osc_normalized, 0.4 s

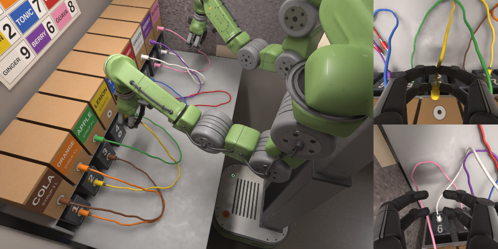R 466 -419 1003, 15 -3 -99, 20 98 0, 24, tips 18 -20 131, 18 20 131, -18 20 131, -18 -20 131. L 566 88 1034, 8 -1 -100, 6 100 0, 0, tips 19 10 130, 18 -5 130, -18 -13 130, -18 13 129. Base. Camera 221 503 1721, 19 -53 -83, -96 -27 -4

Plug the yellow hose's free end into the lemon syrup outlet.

[0.003, 0.000, -0.001, 0.000, 0.000, 0.000, 0.61, 0.000, 0.000, 0.000, 0.000, 0.000, 0.000, 0.000, 0.000, 0.000, 0.000, 0.000, 0.000, 0.142, 0.014, 0.033, -0.003, 0.006, 0.071, 1.00, 0.000, 0.000, 0.000, 0.000, 0.000, 0.000, 0.000, 0.000, 0.000, 0.000, 0.000, 0.000, 0.000, 0.000, 0.000]
